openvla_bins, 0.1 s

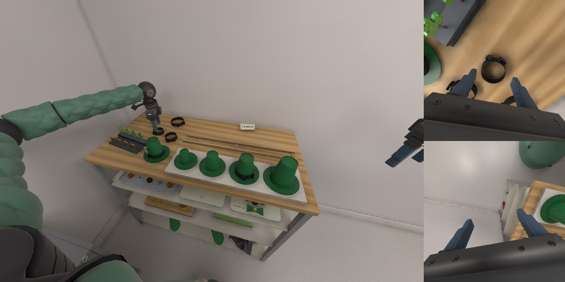R 561 55 409, 0 77 64, -98 12 -14, 89. L -328 -94 845, 0 77 64, -10 -64 76, 70. Base. Head 14 39. Camera 521, 0 -77 -64

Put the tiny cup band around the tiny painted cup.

128 128 128 128 128 128 207 128 131 130 128 128 128 162 128 128 128 128 128
